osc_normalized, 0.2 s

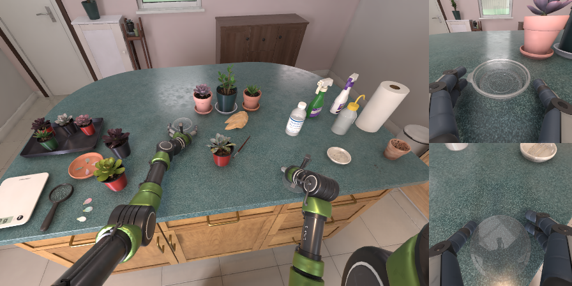R 522 -428 919, 47 -50 -73, -67 -74 8, 84, tips 0 -51 146, 12 50 147, -12 50 147. L 888 37 922, 97 -2 -24, -5 -99 -11, 116, tips 0 67 146, 12 -65 147, -12 -65 147. Camera 113 -13 1600, 68 -10 -72, -15 -99 0

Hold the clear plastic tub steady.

[-0.053, 0.166, 0.006, 0.000, -0.005, 0.164, -0.32, 0.000, 0.000, 0.000, 0.000, 0.000, 0.000, 0.000, 0.000, 0.000, 0.000, 0.002, 0.000, 0.000, 0.000, 0.000, -0.83, 0.000, 0.000, 0.000, 0.000, 0.000, 0.000, 0.000, 0.000, 0.000]
